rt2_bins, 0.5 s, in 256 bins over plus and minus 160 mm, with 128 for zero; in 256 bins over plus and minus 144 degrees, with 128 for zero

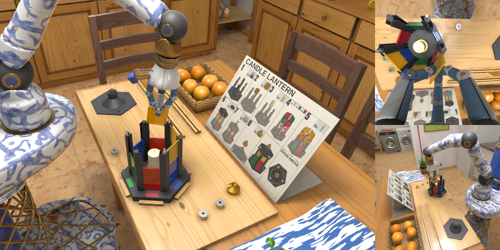R 268 -375 226, -10 13 -99, 82 58 -1, 0, tips 0 -9 145, 5 5 144, -5 5 145. Base. Camera -291 -900 763, 63 47 -61, 62 -79 3

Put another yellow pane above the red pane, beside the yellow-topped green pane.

0 125 132 117 123 124 128 199 128 128 128 128 128 128 128 128 128 128 128 128
